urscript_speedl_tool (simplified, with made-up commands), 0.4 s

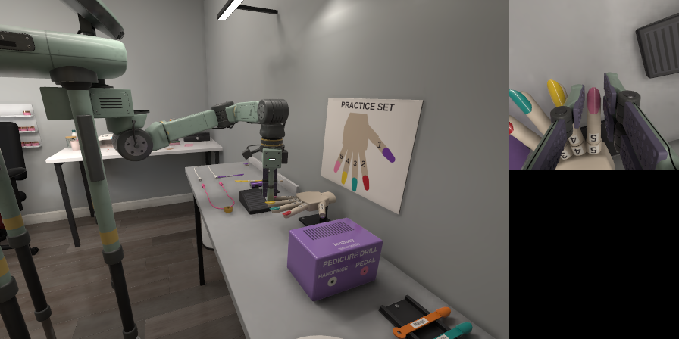R 50 289 673, 0 100 0, 0 0 100, 20. Base. Camera 397, 0 30 95, 100 -1 0

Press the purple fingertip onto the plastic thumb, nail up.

speedl(in_tool([0.043, 0.128, -0.078, 0.00, 0.00, -0.08]), a=5)
rq_move(191)
set_base([0.000, 0.000, 0.000])
